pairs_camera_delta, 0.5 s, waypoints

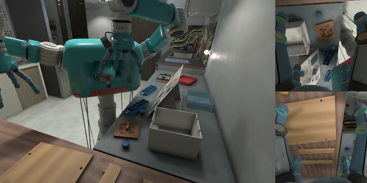R -405 7 436, -4 91 42, 92 -13 37, 126, tips 0 -73 123, 72 0 123, 0 72 123, -72 0 123. L -55 -64 476, -4 91 42, -92 13 -37, 126, tips 0 73 123, 73 0 123, 0 -73 123, -73 0 123. Base. Camera 504, 4 -91 -42

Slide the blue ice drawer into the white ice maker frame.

R: position x=+1 y=+0 z=+0 | L: position x=+1 y=+0 z=+0 | base forward=-9 left=-12 turn_left=+13.8
